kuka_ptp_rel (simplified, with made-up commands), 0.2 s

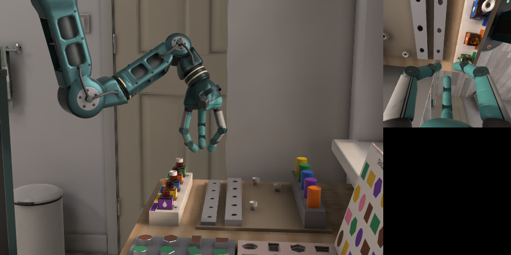R joints -34 5 114 -33 -95 -132, 403 144 108, 0 0 -100, -91 42 0, 28, tips 0 -22 153, 19 11 153, -19 11 152. Torso joints 704. Base. Camera 471 -1232 422, -7 98 -19, 100 7 0

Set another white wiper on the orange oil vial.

PTP_REL {A1 3.68, A2 6.00, A3 -9.99, A4 1.15, A5 4.30, A6 0.43}
GRIP(27.6)
